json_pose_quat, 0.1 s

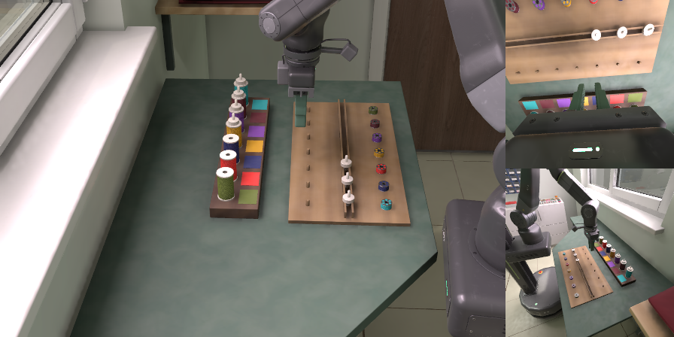R 447 -282 117, 1 0 -100, -11 99 0, 19. Camera 308 893 813, 16 -81 -57, -98 -18 -2
{"arm": {"position": [0.447, -0.282, 0.117], "rotation": [0.003, -0.056, 0.998, 0.001], "gripper": 0.019}}

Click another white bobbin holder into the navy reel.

{"arm": {"position": [0.395, -0.275, 0.098], "rotation": [0.001, -0.056, 0.998, 0.001]}}
